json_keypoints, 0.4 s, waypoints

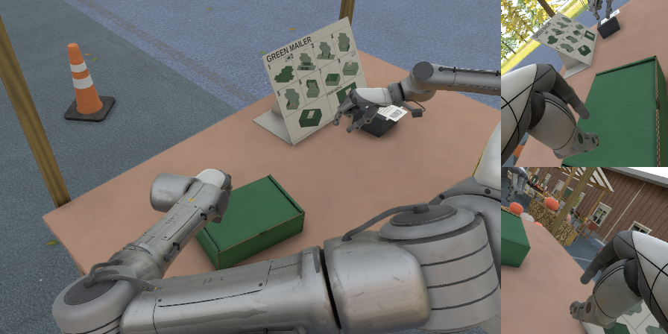R 595 -352 158, 32 39 -86, 63 60 50, 16, tips 15 28 134, 17 74 135, 7 47 80, -11 43 71. L 606 100 142, 8 -21 -97, -36 91 -23, 12, tips 15 -30 135, 17 -70 136, 7 -47 81, -11 -43 72. Base. Camera 24 559 938, 54 -51 -67, -69 -73 0
{"right": {"points": [555.9, -399.0, 261.0, 583.3, -362.9, 148.4, 605.9, -341.4, 166.6], "thumb": [14.9, 28.2, 133.9], "index": [16.6, 73.9, 134.9], "middle": [6.7, 47.2, 80.2], "ring": [-11.1, 43.3, 71.4]}, "left": {"points": [596.5, 125.6, 258.7, 600.5, 114.8, 138.2, 612.1, 85.4, 145.6], "thumb": [15.1, -30.0, 134.6], "index": [16.5, -70.1, 135.5], "middle": [6.6, -47.3, 80.6], "ring": [-10.7, -43.4, 71.6]}, "base": [0.0, 0.0, 0.000]}

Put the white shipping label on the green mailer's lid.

{"right": {"points": [486.8, -541.8, 247.0, 537.6, -500.0, 145.1, 562.4, -488.8, 168.3], "thumb": [15.2, 28.0, 133.9], "index": [16.5, 73.6, 134.8], "middle": [6.6, 47.3, 80.5], "ring": [-11.2, 43.3, 71.5]}, "left": {"points": [605.2, 130.0, 216.7, 609.0, 118.3, 96.3, 618.6, 88.2, 103.9], "thumb": [15.4, -29.8, 134.7], "index": [16.2, -70.7, 135.6], "middle": [6.4, -47.2, 80.7], "ring": [-10.7, -43.4, 72.1]}}
